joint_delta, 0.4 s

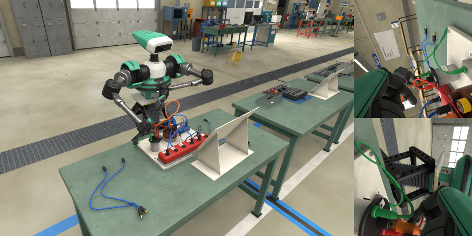R joints 100 53 -120 67 151 -105 171, 432 -271 160, -1 77 -64, -100 0 1, 2, tips 15 35 124, 16 58 125, 7 45 63, -10 43 56, -22 42 51. L joints 92 18 -115 140 -5 -75 29, 312 -113 190, 88 -11 -46, 10 99 -5, 15, tips 15 -26 125, 15 -67 125, 7 -44 74, -10 -41 66, -22 -39 60. Torso joints 285. Base. Camera 1427 -936 917, -67 57 -48, 63 78 4

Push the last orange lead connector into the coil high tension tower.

R491497500494498504494499t504516494i502485494m500499501r500500500l500500500 L500500500500501500500501t500500500i500500500m500500500r500500499l500500499 B500500500
